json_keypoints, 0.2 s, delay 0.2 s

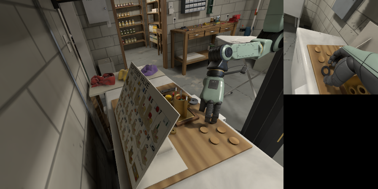R 331 286 53, 0 2 -100, 34 94 2, 48, tips 20 23 149, 31 90 150, 9 90 150, -13 48 80. Base. Camera 499 752 476, 24 -80 -55, -97 -20 -13
{"arm": {"points": [331.0, 283.3, 172.9, 319.7, 253.8, 52.2, 342.9, 317.7, 53.6], "thumb": [19.8, 22.8, 149.4], "index": [30.9, 89.7, 150.2], "middle": [8.5, 90.0, 150.1], "ring": [-13.4, 48.5, 79.6]}, "base": [0.0, 0.0, 0.000]}

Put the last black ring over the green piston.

{"arm": {"points": [326.5, 285.7, 151.8, 317.5, 262.5, 31.3, 336.3, 314.3, 32.5], "thumb": [19.8, 29.8, 149.4], "index": [30.9, 83.7, 150.2], "middle": [8.6, 84.0, 150.1], "ring": [-13.5, 48.4, 79.2]}, "base": [-0.1, 0.0, 0.000]}
